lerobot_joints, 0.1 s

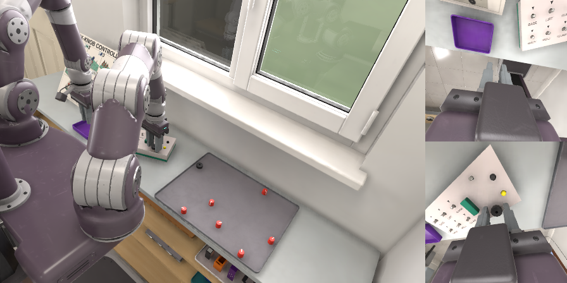R joints -36 46 24 77 0 32 36, 429 77 801, 0 0 -100, 0 -100 0, 33. L joints 24 13 34 120 0 13 -24, 312 300 861, 0 0 -100, 0 -100 0, 18. Torso joints 679. Base. Camera -137 -519 1507, 66 41 -63, 60 -79 13
{"right_j1.pos": -35.6, "right_j2.pos": 46.4, "right_j3.pos": 23.5, "right_j4.pos": 77.3, "right_j5.pos": 0.3, "right_j6.pos": 32.5, "right_j7.pos": 35.6, "right_grip.pos": 35, "left_j1.pos": 23.8, "left_j2.pos": 13.0, "left_j3.pos": 33.9, "left_j4.pos": 119.5, "left_j5.pos": 0.2, "left_j6.pos": 13.4, "left_j7.pos": -23.9, "left_grip.pos": 19, "t1.pos": 678.9, "forward.pos": 0.0, "left.pos": 0.0, "turn_left.pos": 0.0}

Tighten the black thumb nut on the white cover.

{"right_j1.pos": -35.5, "right_j2.pos": 46.5, "right_j3.pos": 23.5, "right_j4.pos": 76.9, "right_j5.pos": 0.4, "right_j6.pos": 32.9, "right_j7.pos": 7.9, "right_grip.pos": 35, "left_j1.pos": 23.8, "left_j2.pos": 13.0, "left_j3.pos": 33.9, "left_j4.pos": 119.5, "left_j5.pos": 0.2, "left_j6.pos": 13.4, "left_j7.pos": -23.9, "left_grip.pos": 19, "t1.pos": 678.8, "forward.pos": 0.0, "left.pos": 0.1, "turn_left.pos": 0.0}
